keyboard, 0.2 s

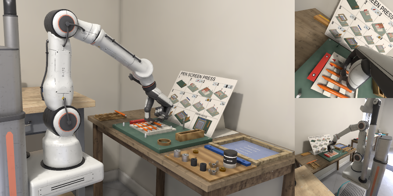R 44 425 1481, -15 99 -2, 84 14 52, 0, tips 25 54 155, 26 79 157, 9 63 93, -14 60 83, -31 58 75. Base. Camera 455, 1 20 98, 100 -3 0

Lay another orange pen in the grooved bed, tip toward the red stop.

> f5 i1 e1
